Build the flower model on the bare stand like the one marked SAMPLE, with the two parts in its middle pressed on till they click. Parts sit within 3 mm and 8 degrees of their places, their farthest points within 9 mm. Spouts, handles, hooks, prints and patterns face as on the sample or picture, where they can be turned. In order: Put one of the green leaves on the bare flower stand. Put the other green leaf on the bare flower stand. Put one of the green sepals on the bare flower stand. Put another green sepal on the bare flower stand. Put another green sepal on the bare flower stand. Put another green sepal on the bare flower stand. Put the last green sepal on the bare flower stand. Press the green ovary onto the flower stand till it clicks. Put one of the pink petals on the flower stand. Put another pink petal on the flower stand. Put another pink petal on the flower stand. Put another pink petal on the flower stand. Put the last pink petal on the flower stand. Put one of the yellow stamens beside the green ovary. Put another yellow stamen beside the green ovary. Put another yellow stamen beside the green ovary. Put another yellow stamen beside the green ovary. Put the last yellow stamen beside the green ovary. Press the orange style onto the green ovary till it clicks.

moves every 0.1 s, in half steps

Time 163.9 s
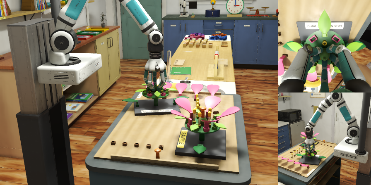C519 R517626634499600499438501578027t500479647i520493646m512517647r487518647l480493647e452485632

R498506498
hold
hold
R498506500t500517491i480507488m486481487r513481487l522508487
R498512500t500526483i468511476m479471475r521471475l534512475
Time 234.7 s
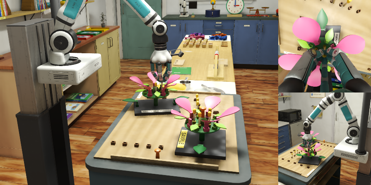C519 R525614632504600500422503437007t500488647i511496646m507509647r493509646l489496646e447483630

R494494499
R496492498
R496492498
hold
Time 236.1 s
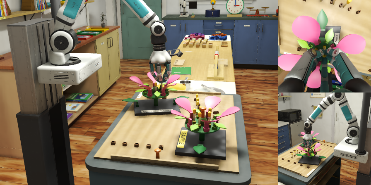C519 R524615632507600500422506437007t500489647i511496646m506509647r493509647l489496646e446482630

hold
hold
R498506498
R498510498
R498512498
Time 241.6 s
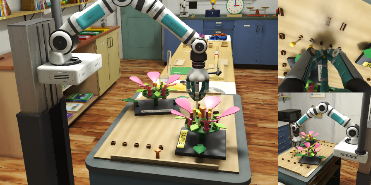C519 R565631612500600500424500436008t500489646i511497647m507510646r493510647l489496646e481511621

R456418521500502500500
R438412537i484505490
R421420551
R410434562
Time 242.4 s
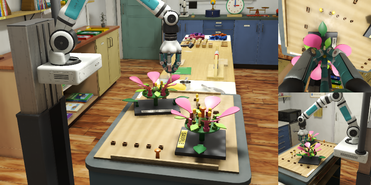C519 R533603634501600500422500437008t500489646i511497647m507510646r493510647l489496646e448483631

R424522542
R450554523
R475556509
R490538501
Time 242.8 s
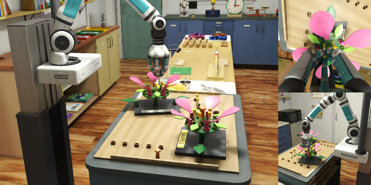C519 R521611641500600500422500437008t500489646i511497647m507510646r493510647l489496646e445482633

R496516498
hold
hold
hold
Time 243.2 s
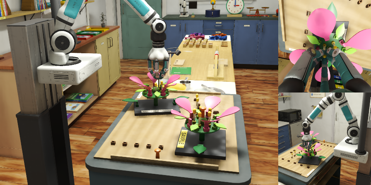C519 R521613641500600500422500437008t500489646i511497647m507510646r493510647l489496646e446482633

R498502498
R498504498498502502500
R498506500
R498508500i484504491m492488491l514505491
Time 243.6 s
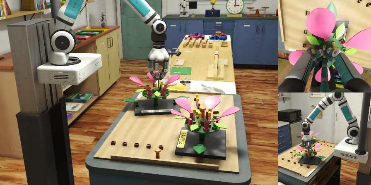C519 R521614641499600499421498438008t500489646i511497647m507510646r493510647l489496646e447483633

R498512498
R498514498
R498512498
R496510498
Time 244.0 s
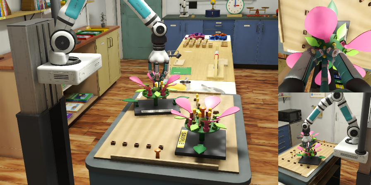C519 R521617641499600499422499438008t500489646i510497647m507509646r493510647l489496646e449484634

R496506498
hold
hold
Rt500505498i492502496m496494496r505493496l507503496
R498504498t500499500i499500500m500499500r500499500l501500500
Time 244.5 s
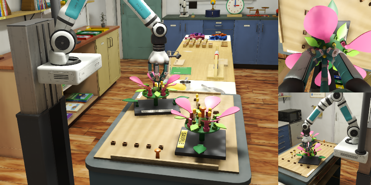C519 R521617641499600499422499438008t500488646i511497647m507510646r493510647l488496646e449484634

Ri501500500m500501500r500501500l499500500
R496504498m500501500r500501500
Rt500499499i501500499m500501499r499501499l499500499
R496500498t500499500m501501500
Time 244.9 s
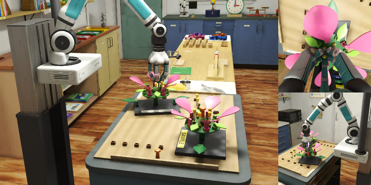C519 R521618641499600499422499438012t500487646i512496647m508511646r492512647l487496646e449484634

R498486498t500495500i505498500m503504500r497504500l495498500
R500468498t500494500i507497499m504505500r497504500l494498500
R510450497t500496500m503503500l496498500
R526442495i503499500l498499501
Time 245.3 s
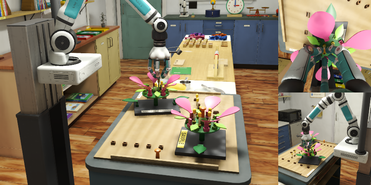C519 R523610641499600499422499438021t500481646i518494646m511515646r489515646l482494646e446482633

R566452493500498500500m500500501
R604472491
R624494491
R628510492502498498500
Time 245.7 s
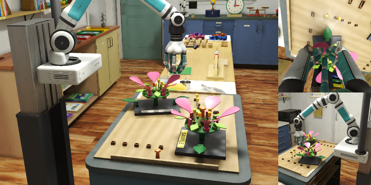C519 R546606639498600499422498437022t500481646i518494647m511515647r489515647l482494647e457488633

R624528493
R612546494
R582572493500498498500
R550590495
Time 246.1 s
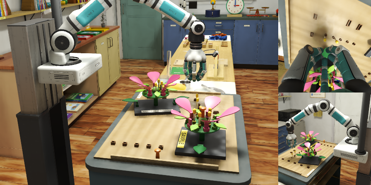C519 R567619638498600499423498436022t500481646i518494647m511515647r489515647l482494647e477505633

R524578497
R510552497502500496500
R502524498
hold
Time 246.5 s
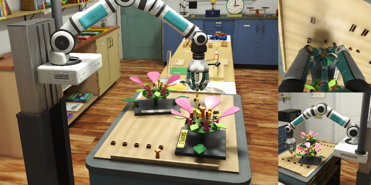C519 R570629638500600500423500436022t500481646i518494647m511515647r489515647l482494647e482513633

hold
hold
R496510498
R496522498
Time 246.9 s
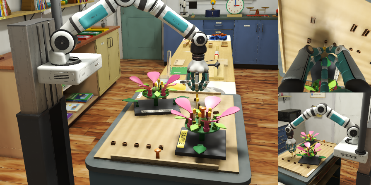C519 R570630638500600500423500436022t500481646i518494647m511515647r489515647l482494647e483514633

R498528498
R500528498
R498526498
R496522498
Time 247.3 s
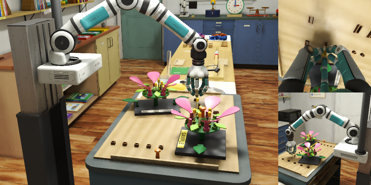C519 R570637638500600500423500436022t500481646i518494647m511515647r489515647l482494647e485517633

hold
R496502498
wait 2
R498500500t500503501i497501500m498497500r502497500l504501500
Rt500504501i495502500m497496500r503496500l505502500
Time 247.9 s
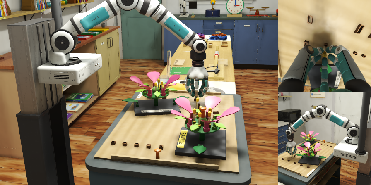C519 R570638638500600500423500436021t500482646i518494647m511515647r489515647l482494647e485518633

Rt500505500m497495500l506502500
Rt500506500i495502500m496495500r503496500l506502500
Rt500506500i495502500m496495500r503496500l506502500
Rt500502500i495502500m499499499r503496500l506502499
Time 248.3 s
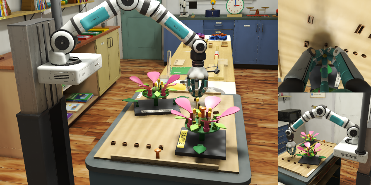C519 R570638638500600500423500436011t500487648i513496647m508511648r492511647l488496648e485518634

R498492498t500502499i498501499m498497498r501499499l503501498
R498486498t500506496i493502495m494492494r504494495l509503494
R496478498t500511494i487504492m491487491r508489492l514504491
R494470499t500513493i484505490m489484489r510486490l517506489
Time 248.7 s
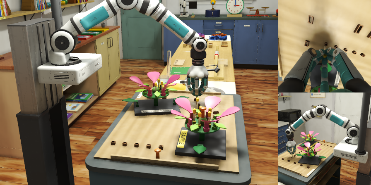C519 R570636638500600500423500436009t500488647i512497647m507510647r493510646l489496647e484516633

R490450497
R481432496r509487491
R473408495
R469390493
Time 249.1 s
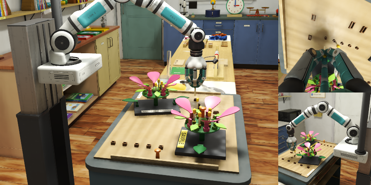C519 R567622638500600500423500436008t500489647i511497647m507510647r493510646l489497647e478507633

R465380494
R457384495
R431406497
R405434500500502502500
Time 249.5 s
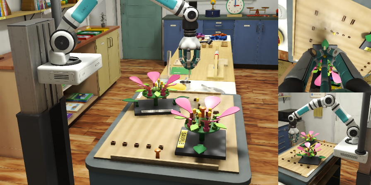C519 R557598637501600500423501436008t500489647i511497647m507510647r493510646l489497647e463493632

R386464504
R378486505
R374498505
R376504507
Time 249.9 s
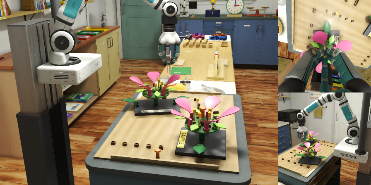C519 R531594638501600500423501437008t500489647i511497646m507510647r493510646l489497647e442481632

R388528508500502502500
R408554508
R444570506
R478572504
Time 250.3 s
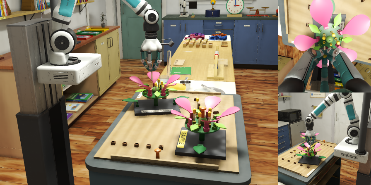C519 R512604640500600500422500437008t500489647i511497646m507510647r493510646l489497647e433477632

R496558502
R500538500
R498516498
hold
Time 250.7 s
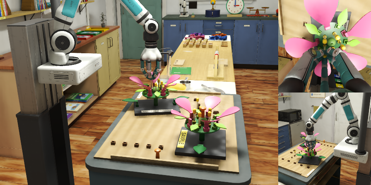C519 R512613640499600500422500437008t500489647i511497646m507510647r493510646l489497647e439479633

hold
R498498498
Rr510488490
R498500498500500498500
R496502498
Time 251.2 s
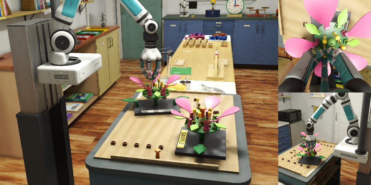C519 R512613640500600500422500437008t500489647i511497647m507510647r493510646l489497647e439479633

R496506498
R498508498
R498512498
R498514498
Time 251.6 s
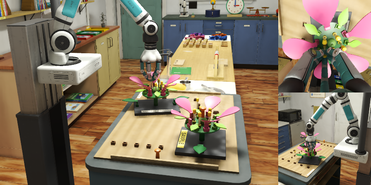C519 R512615640500600500422500437008t500489647i511497647m507510647r493510646l489497647e441480633

R496514498
R496510498
hold
hold
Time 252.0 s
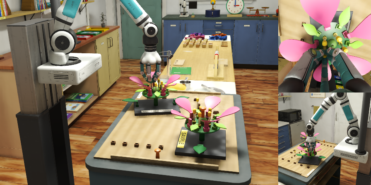C519 R512617640501600500422500437008t500489647i511497646m507510647r493510646l489497647e442480633

hold
R498502498t500506497i492502496m494492495r505494496l508503496
R498504498t500501500i499500500m500499500r500499500l501500500
Rt500499500i501500500m500501500r500501500l499500500
R496504498m501501500r500501500
Rt500499499i501500499r500501499l499500499
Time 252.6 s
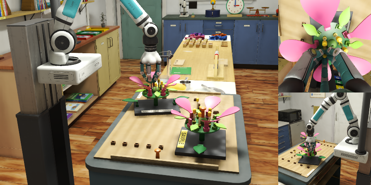C519 R512618640501600500422500437011t500487647i513496647m508511648r492511647l488496647e442481633

R496500498t500499499m501501499r499501499
R496486498t500495499i505498499m503504499r497504499l495498499
R498470498t500492500i507497500m504505499r495506500l493497500
R503454492t500495500i505498500m503504500r497504501l495498500
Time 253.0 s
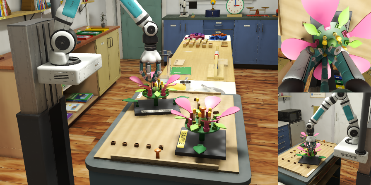C519 R512615640500600500422500437018t500483646i516495646m510514647r490514646l484495646e440480633

R516446484500502498500i502499501m501501500r499502501
R552458476500508500500r500499501
R589476470500512500500
R613498468500514500500
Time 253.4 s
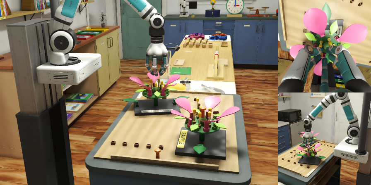C519 R523607636501600500419501441023t500481647i518494647m511515647r488516647l482494647e443481631

R621508467500514500500
R621512467500516500500
R617514467500516500500
R613522470500516498500
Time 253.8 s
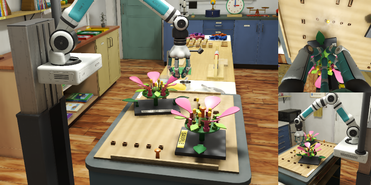C519 R549609630499600500413499451022t500481647i518494647m511515647r489515647l482494647e463492629

R605536471500516498500
R578562476500514498500
R546580483500512498500
R521570490500508498500
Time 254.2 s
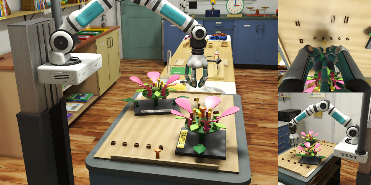C519 R567622625499600500408499461022t500481647i518494647m511515647r489515647l482494647e479508627

R506546495500504498500
R498522498
R496506498500502498500
hold
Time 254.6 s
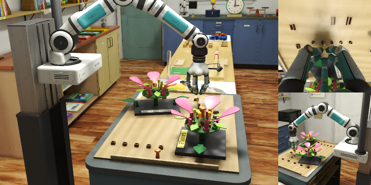C519 R568629624500600500407500463022t500481647i518494647m511515647r489515647l482494647e482512627

hold
R498510498
R498522498
R498528498
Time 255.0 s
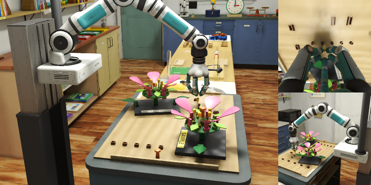C519 R568631624500600500407500463022t500481647i518494647m511515647r489515647l482494647e482513627

R498528498
R498526498
R496522498
R496512498
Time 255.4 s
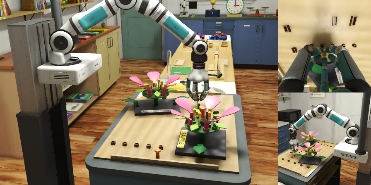C519 R568637624500600500407500463022t500481647i518494647m511515647r489515647l482494647e484516627

hold
hold
hold
R498498500t500503500i496501500m498497500r503497500l503501500
R498500500t500505500i495502500m497496500r504496500l505502500
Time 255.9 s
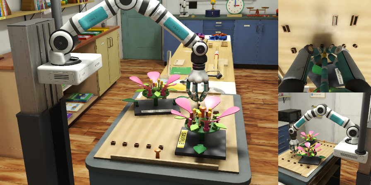C519 R568638624500600500407500463020t500482647i517494647m510514647r490514647l483494647e485516627

Rt500505500i495502500m497496500r504495500
Rt500505500i494502500m497496500r504495500l505502500
Rt500505500i494502500m497496500r503495500l505502500
R498496498t500505500i494502499m497496500r501498499l505502500
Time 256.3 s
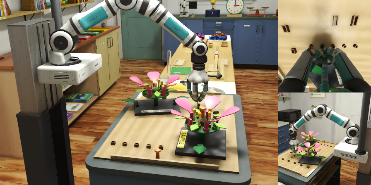C519 R568638624500600500407500463010t500487647i512496648m508511648r493510648l487496648e485516627

R498492498t500501499i497501498m499498499r502497498l502501499
R498486498t500505496i491503494m495493495r506492494l508502495
R496476498t500509494i486504491m492488491r510486491l513504491
R494468501t500511493i483505489m490486489r511485488l516505489
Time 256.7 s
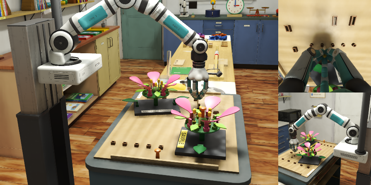C519 R568634624500600500407500463008t500488646i511497647m507510647r493509647l489496647e484515627

R490452505m491487490r511486489l515505490
R483434508
R453420515r510487490
R426416520
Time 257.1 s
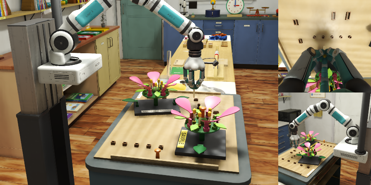C519 R562620627500600500407500463007t500488646i511496647m507509646r493509647l489496646e477505628

R408416522
R402420521
R400424521
R400426521500502502500
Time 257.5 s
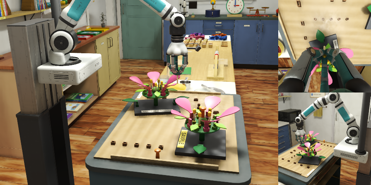C519 R541604632501600500407501463007t500488646i511496647m507509646r493509647l489496646e457488630

R395432519
R391450516
R396500503500502502500
R406550490
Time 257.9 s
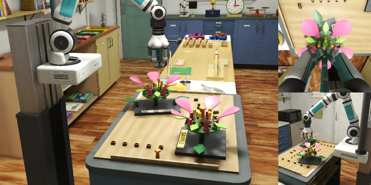C519 R519599634501600500407501465007t500488646i511496647m507509646r493509647l489496646e436478631

R426572484
R448568485
R471552489
R485534494
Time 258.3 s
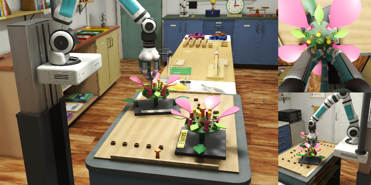C519 R510612631500600500406500465007t500488646i511496647m507509646r493509647l489496646e436478630

R494514497
R496504498
hold
hold
hold
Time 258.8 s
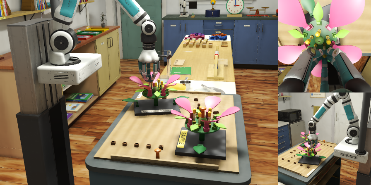C519 R509613631500600500406500465007t500488646i511496647m507509646r493509647l489496646e437479630

R498500498498500500500
R498506498
R498510498
R498512498
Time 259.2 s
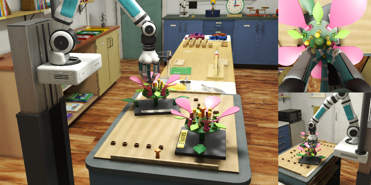C519 R509615631500600499406499465007t500488646i511496647m507509646r493509647l489496646e438479630

R498514498
R496512498
R496510498
hold
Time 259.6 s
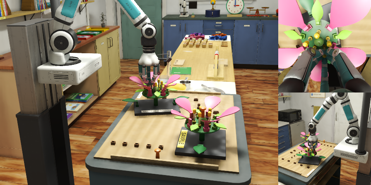C519 R509618631500600499406499465007t500488646i511497647m507509646r493509647l489496646e440480630

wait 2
R498500498t500505498i491502496m496493496r506493496l507503496
R498502498t500501500i499500500m500499500r500499500l501500500
Rt500499500i501500500m500501500r500501500l499500500
Rr500501499
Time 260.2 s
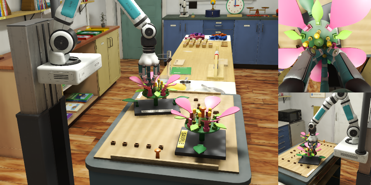C519 R509618631500600499406499465010t500487647i513496648m508510647r492510648l487496647e440480630

Rt500499499i501500499m500501499r500501499l499500499
R498500498t500499499m501501499r499501499
R498486498t500495500i505498500m503504500r497504500l495498500
R498468496t500494500i507498500m504505500r496506500l494498500
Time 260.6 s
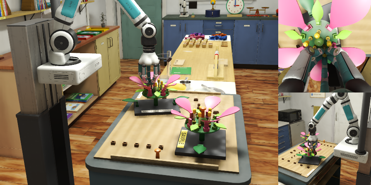C519 R509616631500600499406499465016t500484646i515495647m509513646r491512647l485495646e440480630

R499450486t500496501i505498500m503504500r497504500l496499500
R499442470i502499500
R499454434
R499474396
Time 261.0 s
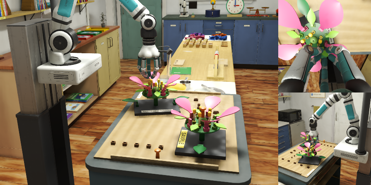C519 R509606621500600499406500465023t500481647i518494647m511516646r489516647l482494646e433477628

R501494373
R502506367
R500510367
R500510367500498500500
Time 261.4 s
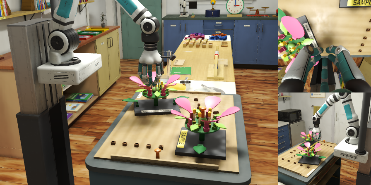C519 R510607593500600500407500464023t500481647i518494647m511516646r489516647l482494646e436479621

R500512367
R500512365
R500510367
R500510367
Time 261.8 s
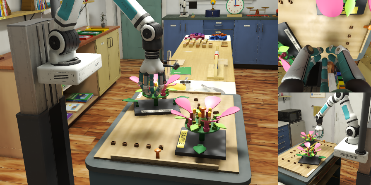C519 R511609564500600500407500464023t500481647i518494647m511516646r489516647l482494646e442483609

R500512367498498500500
R500512367
R502510369
R502512369
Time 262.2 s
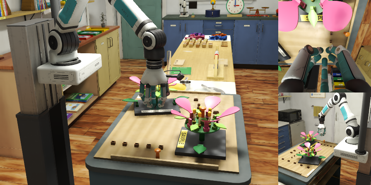C519 R511612536499600500407500463023t500481647i518494647m511516646r489516647l482494646e448491595

R501520373
R499532379500498498500
R500558405
R499580436
